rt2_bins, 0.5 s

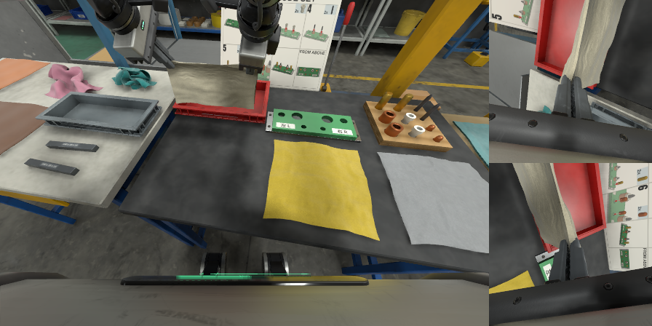R 540 -15 1010, 56 5 -83, 83 -14 55, 2. L 573 197 1009, 51 -22 -83, -83 14 -54, 2. Base. Head 0 55. Camera 112 0 1205, 57 0 -82, 0 -100 0

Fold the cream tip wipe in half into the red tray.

0 204 116 121 123 100 128 252 203 116 121 123 101 128 255 128 128 128 128 128
